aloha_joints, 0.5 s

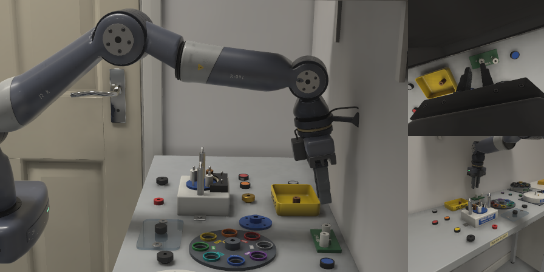R joints 9 65 31 2 74 -7, 742 -107 938, 19 0 -98, -4 -100 0, 23. Torso joints 483. Camera 499 -1178 1340, 2 96 -26, 100 -1 1
[0.165, 1.128, 0.542, 0.028, 1.285, -0.131, 0.21, 0.483]

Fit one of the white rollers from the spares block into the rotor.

[0.193, 1.181, 0.525, 0.032, 1.248, -0.161, 0.21, 0.483]
